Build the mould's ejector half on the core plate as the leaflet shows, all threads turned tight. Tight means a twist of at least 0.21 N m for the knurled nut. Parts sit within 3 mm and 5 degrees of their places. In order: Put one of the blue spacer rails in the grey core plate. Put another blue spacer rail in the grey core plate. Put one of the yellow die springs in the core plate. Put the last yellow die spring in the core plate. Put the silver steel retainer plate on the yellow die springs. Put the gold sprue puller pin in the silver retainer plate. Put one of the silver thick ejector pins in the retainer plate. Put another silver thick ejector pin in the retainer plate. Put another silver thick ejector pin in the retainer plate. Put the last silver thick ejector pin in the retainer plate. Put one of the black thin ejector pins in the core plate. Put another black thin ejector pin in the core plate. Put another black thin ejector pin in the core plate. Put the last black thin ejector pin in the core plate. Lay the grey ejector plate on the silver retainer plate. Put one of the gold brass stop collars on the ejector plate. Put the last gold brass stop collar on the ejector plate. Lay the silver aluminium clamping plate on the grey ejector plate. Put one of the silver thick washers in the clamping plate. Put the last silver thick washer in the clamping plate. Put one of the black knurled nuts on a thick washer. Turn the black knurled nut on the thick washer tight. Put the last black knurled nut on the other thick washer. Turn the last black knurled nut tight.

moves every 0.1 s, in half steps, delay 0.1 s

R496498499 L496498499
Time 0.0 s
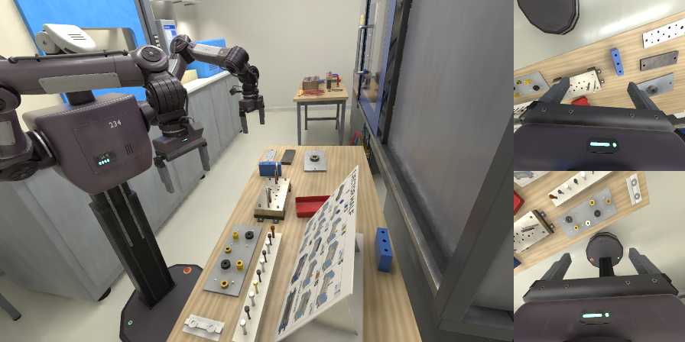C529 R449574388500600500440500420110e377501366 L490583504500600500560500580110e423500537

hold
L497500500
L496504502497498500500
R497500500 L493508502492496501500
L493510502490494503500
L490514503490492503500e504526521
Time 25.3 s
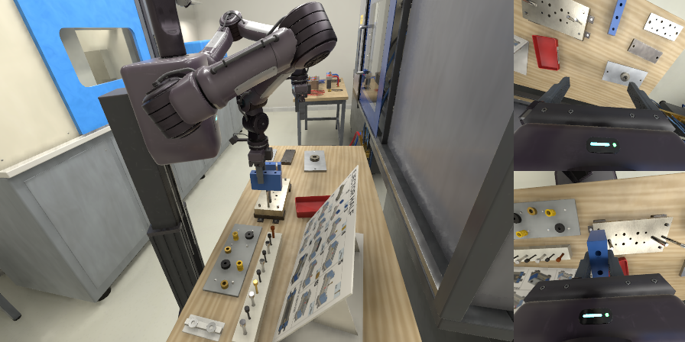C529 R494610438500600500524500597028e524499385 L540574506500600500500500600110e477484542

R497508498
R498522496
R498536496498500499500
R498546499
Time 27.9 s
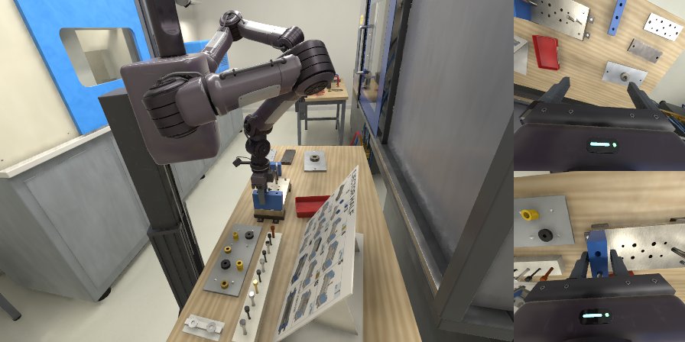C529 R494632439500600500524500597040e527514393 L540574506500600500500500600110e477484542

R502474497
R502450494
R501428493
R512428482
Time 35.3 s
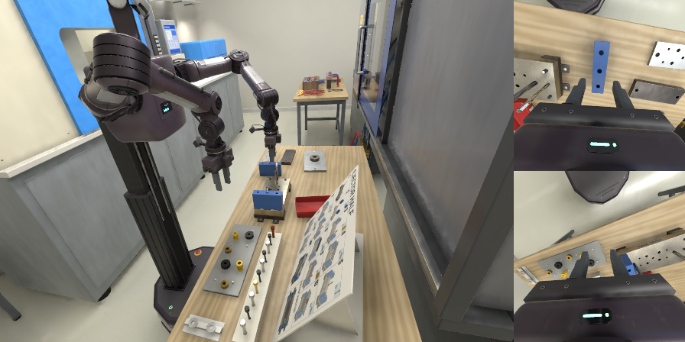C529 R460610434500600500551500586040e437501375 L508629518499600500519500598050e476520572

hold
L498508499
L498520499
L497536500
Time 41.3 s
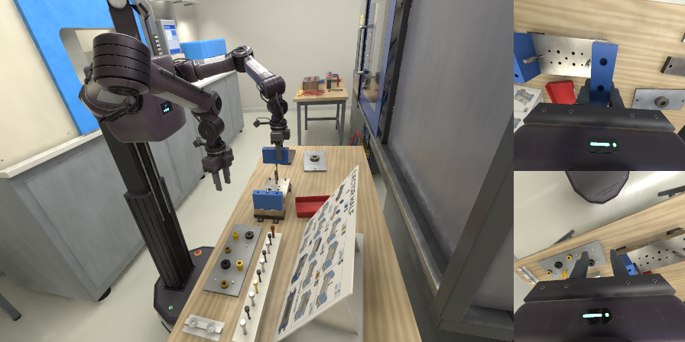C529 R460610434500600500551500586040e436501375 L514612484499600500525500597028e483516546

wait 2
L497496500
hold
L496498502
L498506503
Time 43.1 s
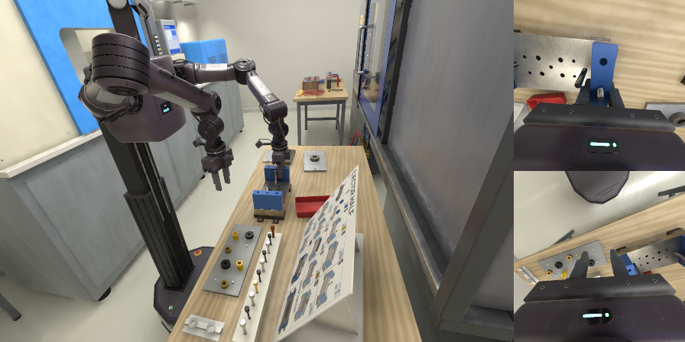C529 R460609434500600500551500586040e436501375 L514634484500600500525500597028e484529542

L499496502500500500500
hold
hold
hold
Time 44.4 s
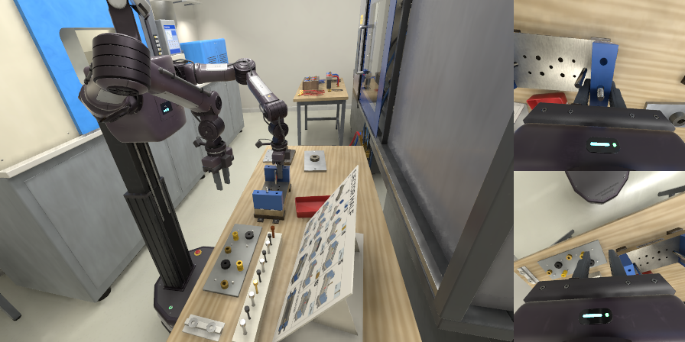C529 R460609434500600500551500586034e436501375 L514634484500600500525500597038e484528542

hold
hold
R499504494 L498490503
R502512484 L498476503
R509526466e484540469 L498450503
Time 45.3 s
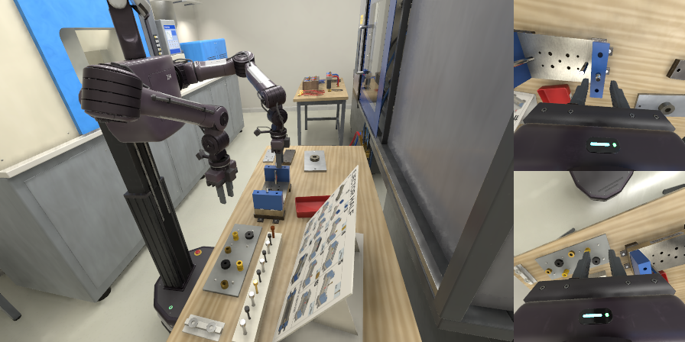C529 R463619422500600500550500586034e430514366 L514619486500600500524500597040e484520547

R515556446498498499500e481542485 L493496592e484496569
R510550465 L492524606e479502575
R506542482 L493536605
R502532494e504524501 L490544602
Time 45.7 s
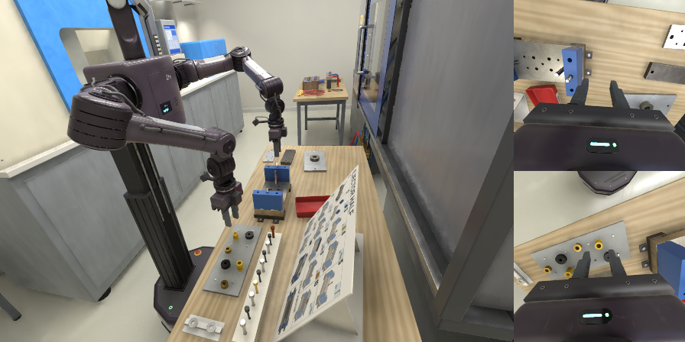C529 R467632409500600500549500587034e425523362 L513616504500600500524500597040e479517563

R500518500e502522501 L490544599
R496510502e500518500 L490544597
R497504500e505508504 L491542592
L493534576501500498500
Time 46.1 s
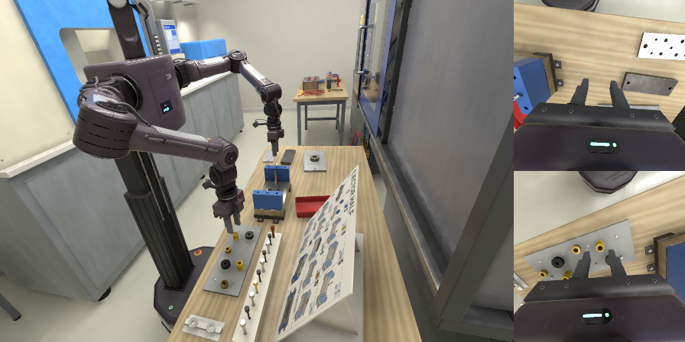C529 R467637408500600500549500587034e425527362 L512626526499600500524500597040e473521578

L495522552
L496512528
L498502509
hold
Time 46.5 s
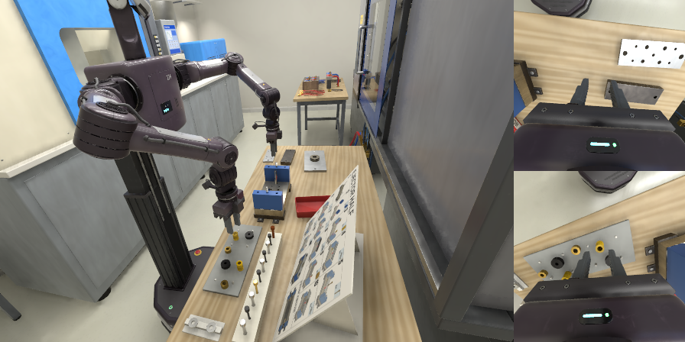C529 R467637408500600500549500587034e425527362 L511632539500600500524500597040e468523585

hold
hold
R497498500
hold
R497498500 L498498499
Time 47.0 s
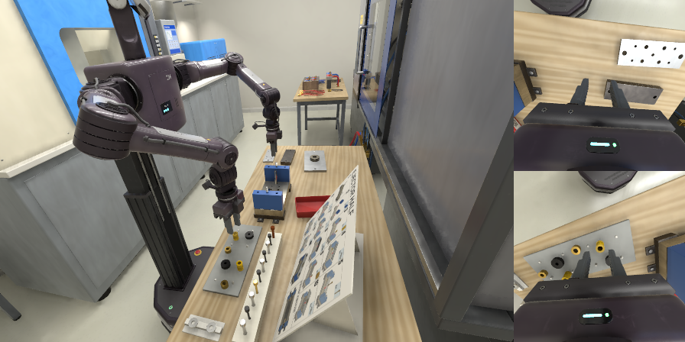C529 R467637408500600500549500587034e425527362 L511632539500600500524500597040e468523585

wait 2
R497500500
R498506503
R498516503
R498530503
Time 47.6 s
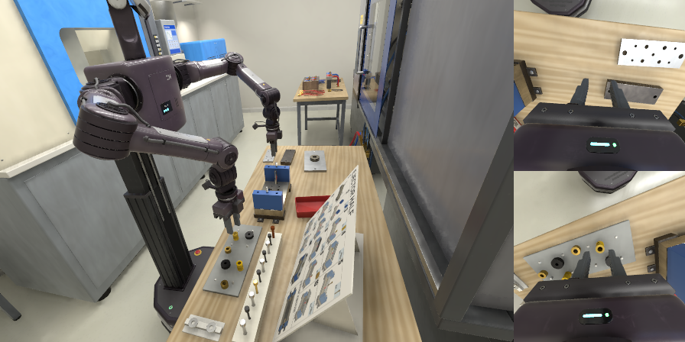C529 R467638409500600500549500587034e425528362 L511632539500600500524500597040e468523585

R498540503
R497534500
R497522500
R497510500
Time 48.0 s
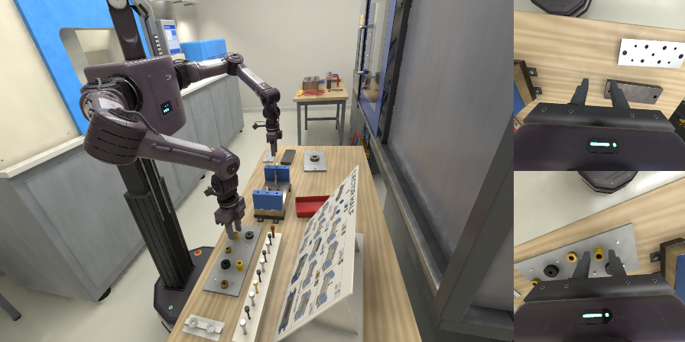C529 R467645409500600500549500587034e427532364 L511632539500600500524500597040e468523585

hold
hold
R497498500500500500466
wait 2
R498500499
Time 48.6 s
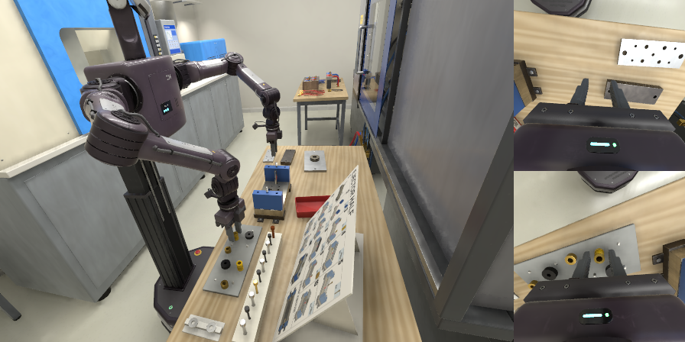C529 R467647409500600500549500587034e428532364 L511632539500600500524500597040e468523585

hold
hold
hold
hold
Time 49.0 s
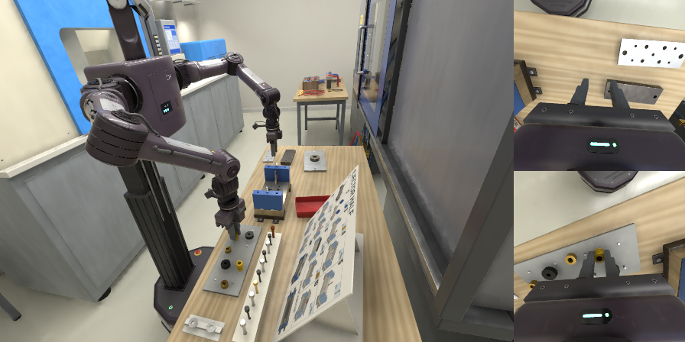C529 R467647409500600500549500587018e428532364 L511632539500600500524500597040e468523585

hold
hold
R499484502
R501466506500502500500
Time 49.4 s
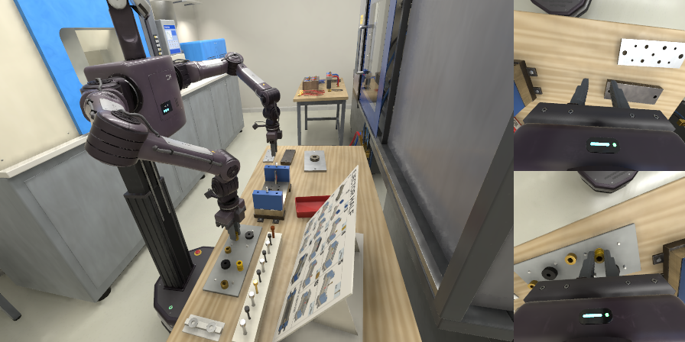C529 R467647409500600500549500587017e428532364 L511632539500600500524500597040e468523585

R509446520500510500500
R521432535500518500500
R529428551500528500500e539474525
R536430564500534500500
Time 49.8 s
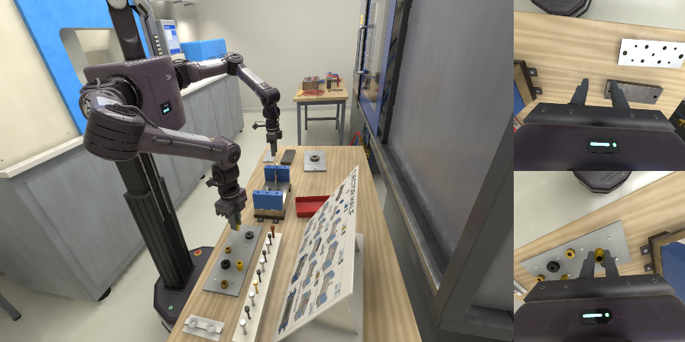C529 R470636413500600500556500583017e428529364 L511632539500600500524500597040e468523585

R539432570500538500500
R541436571500538500500
R543446575500540500500e559480557
R545458579500544500500e564466571
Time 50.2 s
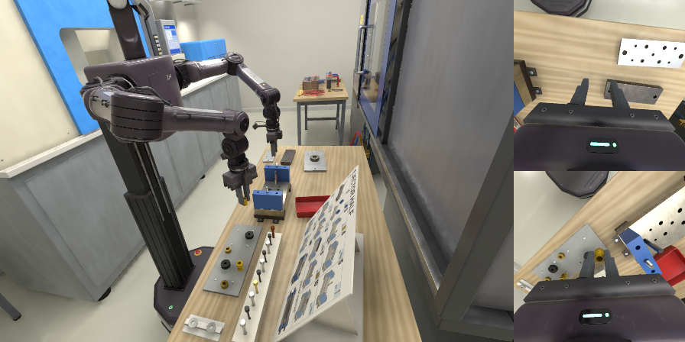C529 R479621428500600500576500564017e439524372 L511632539500600500524500597040e468523585

R547470583500546500500e564462584
R548480587500548500500e558478587
R552486589500550500500e552484592
R550488588501550498500e545494597
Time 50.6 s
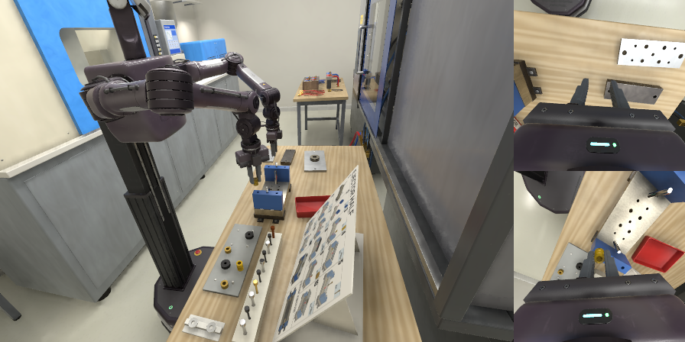C529 R490614447500600500594500534017e452517389 L511632539500600500524500597040e468523585

R551486587501548498500e537498595 L497498498
R550488585501548498500e530498600
R545492579501544498500e523506597 L497498498
R538498568501538498500e515520584
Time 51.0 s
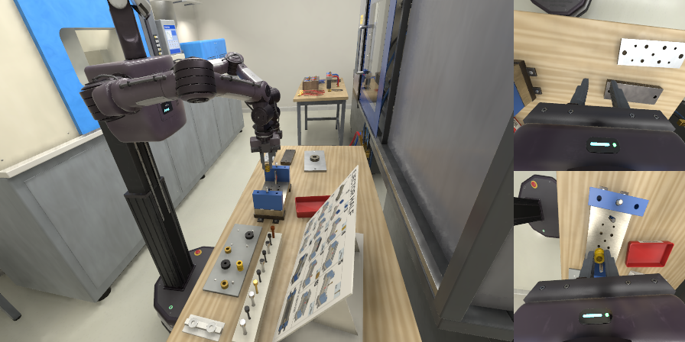C529 R502612467500600500600500497017e461515411 L511632539500600500524500597040e468523585

R524512544501526498500e509524563
R512522520501514498500
R503520505
R498514499
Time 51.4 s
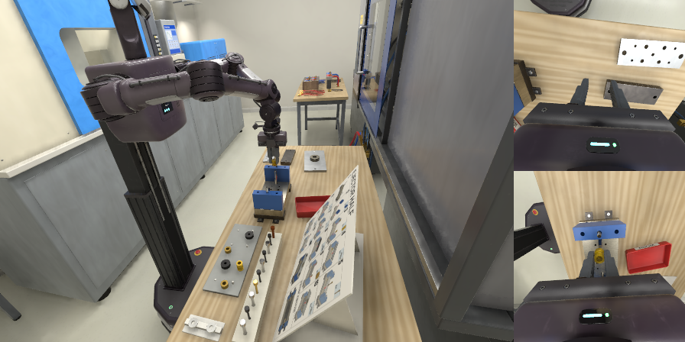C529 R508614478500600500597500476017e463519424 L511633539500600500524500597040e468523585

R497508498500500500500
hold
hold
hold
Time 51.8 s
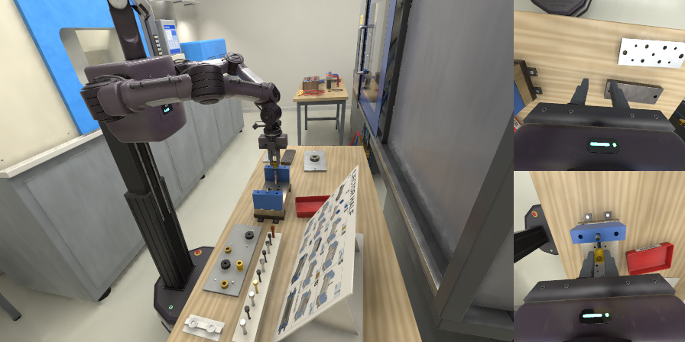C529 R508616478500600500597500475017e463521425 L511632539500600500524500597040e468523585

hold
hold
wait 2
R497498495
hold
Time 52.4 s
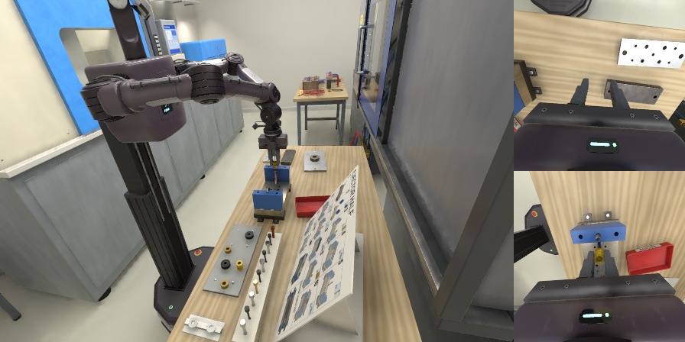C529 R508616478500600500597500475017e463521425 L511632539500600500524500597040e468523585

hold
hold
hold
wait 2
R496508499
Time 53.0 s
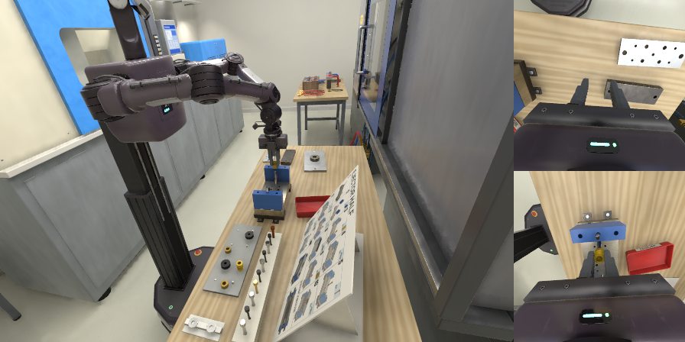C529 R508616478500600500597500475017e463521424 L511632539500600500524500597040e468523585

R496516499
R497516498
R497510498
R496508499
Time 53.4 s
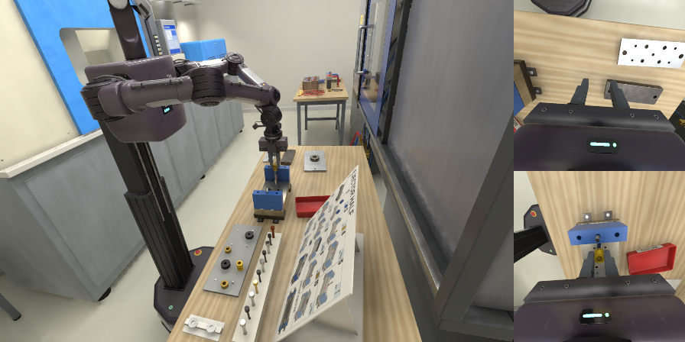C529 R508620478500600500597500475017e463522425 L511632539500600500524500597040e468523585

R496506499
R497504498
R497504498
hold
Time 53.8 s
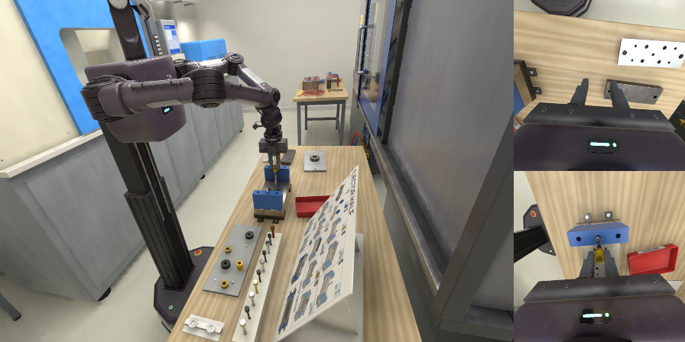C529 R508621478500600500597500475017e463523425 L511632539500600500524500597040e468523585

hold
hold
R497510498
R497524498
R497540498
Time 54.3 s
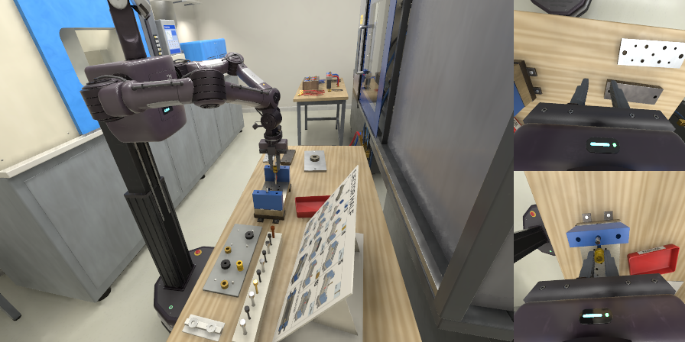C529 R508622478500600500597500475017e463524425 L511632539500600500524500597040e468523585

R497550498
R497550498
R497544498
R496530499
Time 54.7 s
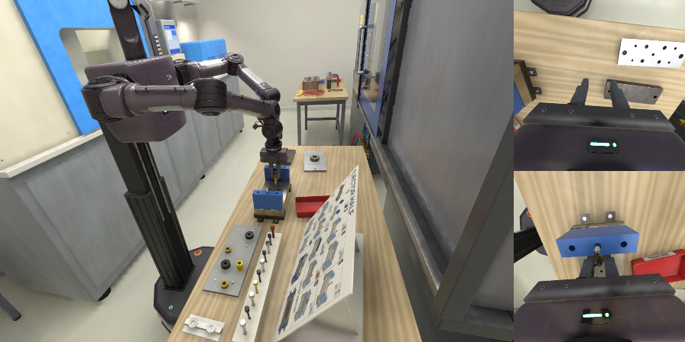C529 R508633478500600500597500475017e463531428 L511632539500600500524500597040e468523585

R496514499
R497504498
hold
hold
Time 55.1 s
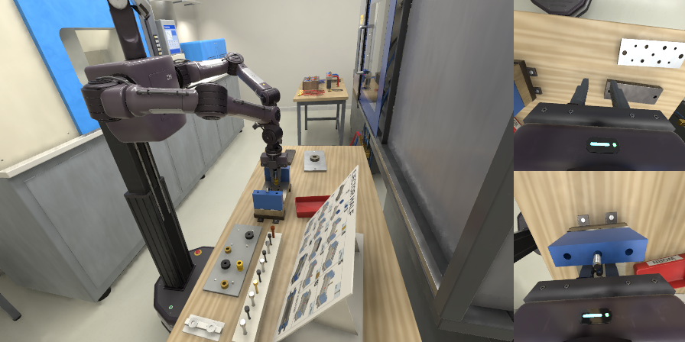C529 R508637478500600500597500475017e463533429 L511632539500600500524500597040e468523585

R498498499
hold
R497498498
hold
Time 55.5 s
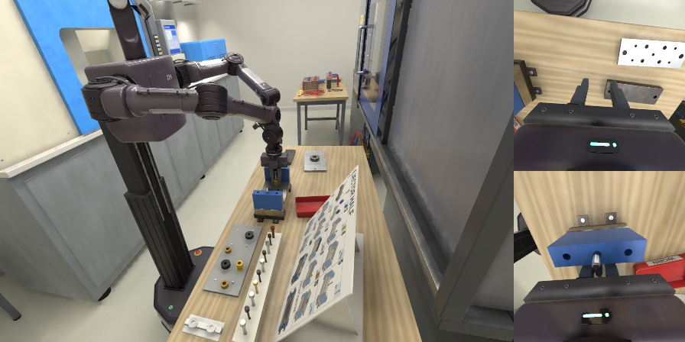C529 R509637478500600500597500475017e463534429 L511632539500600500524500597040e468523585

R497498498500500500517
hold
hold
hold
hold
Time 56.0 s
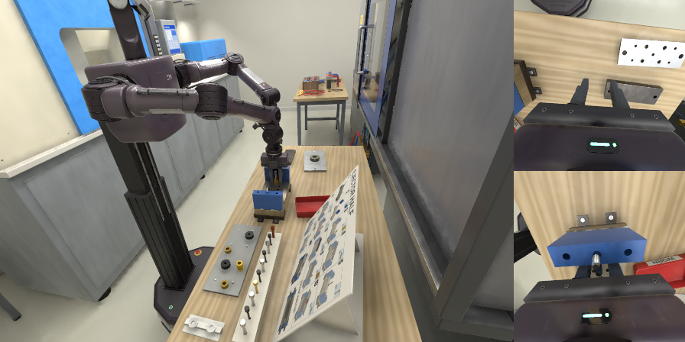C529 R509637478500600500597500475034e463534429 L511632539500600500524500597040e468523585

R494486498
R495470496
R498444496
R495418496
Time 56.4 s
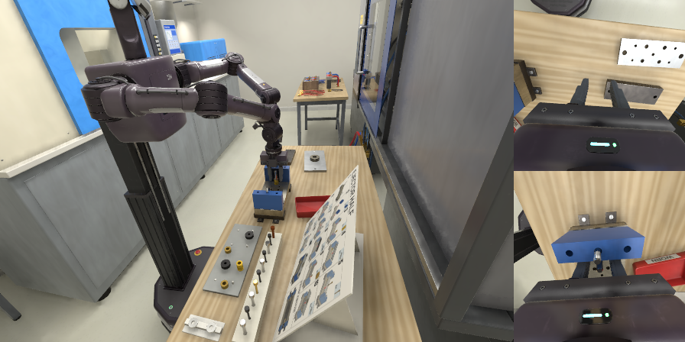C529 R508634478500600500597500475034e463532428 L511632539500600500524500597040e468523585

R491414485500504500500
R486426469500510500500
R478448441500518500500e492454443
R469474417499524502500e484458426
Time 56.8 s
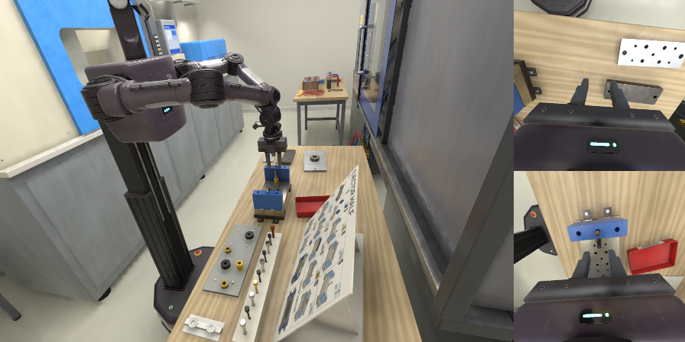C529 R507617475500600500596500472034e463522420 L511632539500600500524500597040e468523585

R465490403499528502500
R462494400502528501500
R463494399500530500500
R461498398500530500500
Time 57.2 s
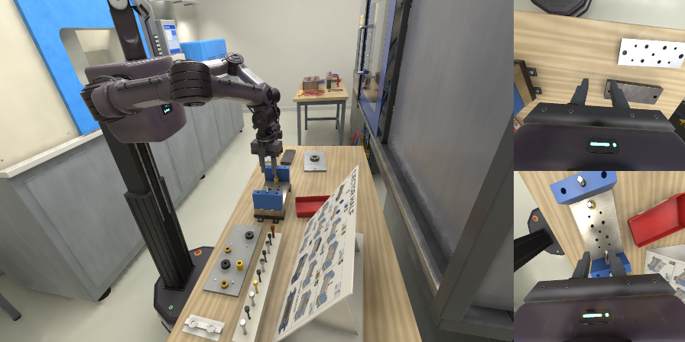C529 R500613455500600500588500453034e457516400 L511632539500600500524500597040e468523585

R460502399500530500500e452496419
R463508399500530500500
R463518402499528502500
R463526402499528502500
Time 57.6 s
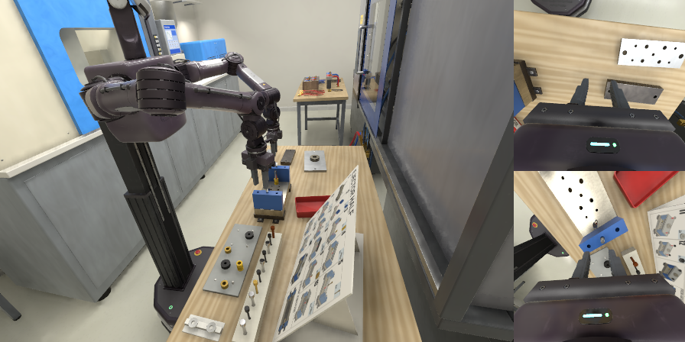C529 R492614432501600500575500434034e446516381 L511632539500600500524500597040e468523585

R463526402500528500500
R463526402500528500500e440510447
R463528402500528500500e439514454
R465528403500530500500e437522457
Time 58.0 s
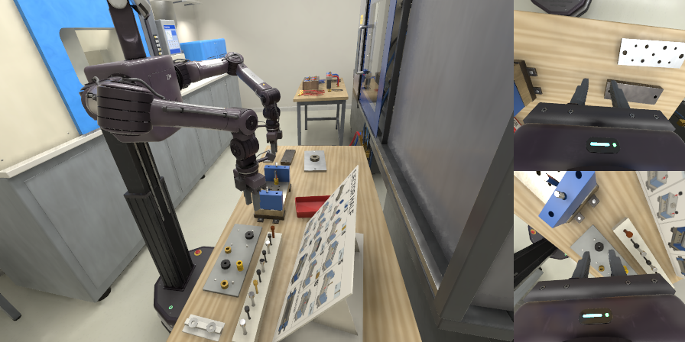C529 R484620410500600500559500419034e433519367 L511632539500600500524500597040e468523585

R463526405500530500500e437518463
R465526403500528500500
R467530413500524500500
R472532426500522500500
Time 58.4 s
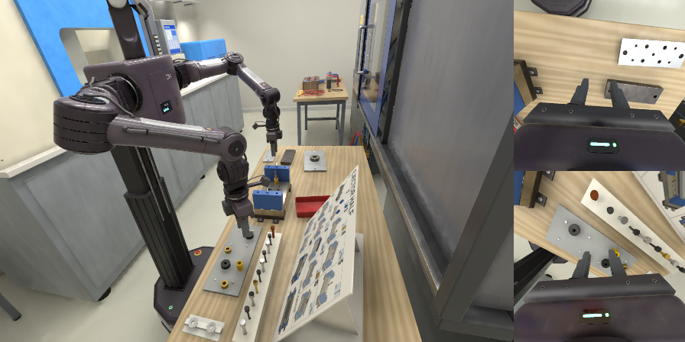C529 R477626389500600501539501408034e417523359 L511632538500600500524500597040e468523585

R480534451498516499500
R490536477498508499500
R496530492
R498520499
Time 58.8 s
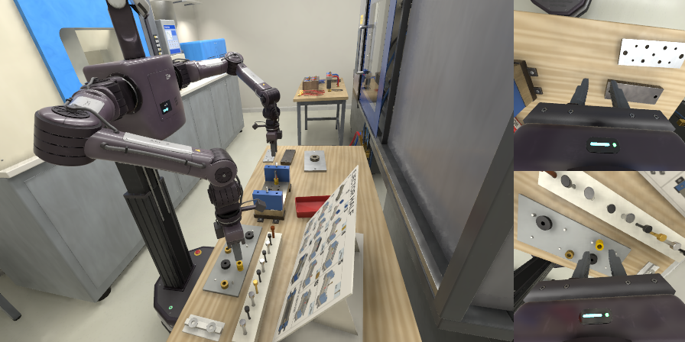C529 R473634377500600500527500404034e412526356 L511632538500600500524500597040e468523585

R499508502
hold
hold
hold
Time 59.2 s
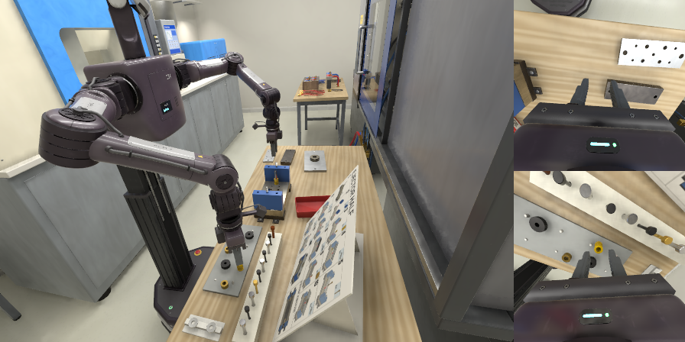C529 R473637377500600500527500404034e413527357 L511632538500600500524500597040e468523585

hold
hold
R499500502
R499500504
R499498504
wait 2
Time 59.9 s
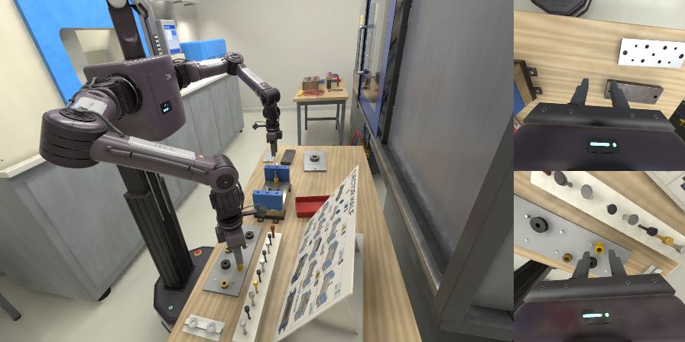C529 R473637377500600500527500404034e413528357 L511632538500600500524500597040e468523585

R497508500
R497518500
R498530499
R500538500
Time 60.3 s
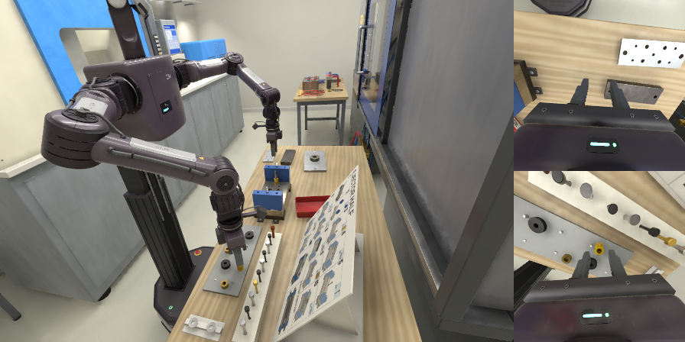C529 R473639377500600500527500404034e414528357 L511632539500600500524500597040e468523585

R499534502e525510510
R497522500
R497508500500500500500
hold
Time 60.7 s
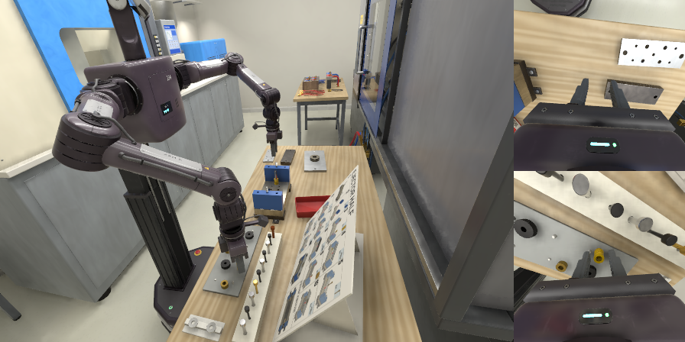C529 R473647377500600500527500404034e417530358 L511632539500600500524500597040e468523585

R499498502
hold
R499498502500500500466
hold
hold
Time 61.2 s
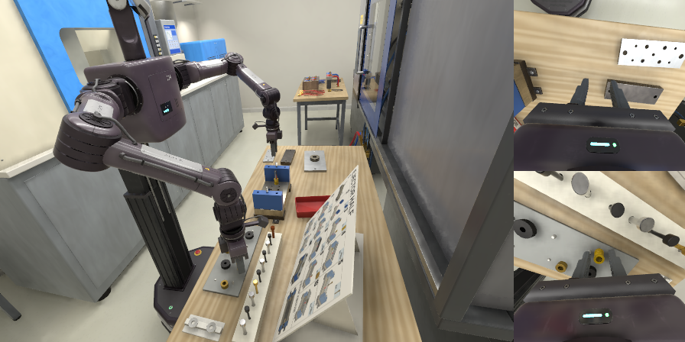C529 R473647377500600500527500404034e417531359 L511632539500600500524500597040e468523585

hold
hold
hold
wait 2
R497482500
